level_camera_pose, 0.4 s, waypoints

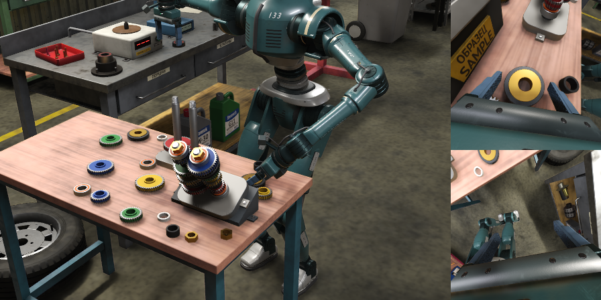R -234 683 2240, 1 100 1, -68 0 73, 110. L 66 957 1637, -64 69 33, 45 0 89, 96. Base. Camera 985, -1 46 89, 100 2 0
R441671810501600501432500573110 L516739659436569533545500589096 B500500500

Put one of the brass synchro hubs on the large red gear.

L516741659436570533545500589096
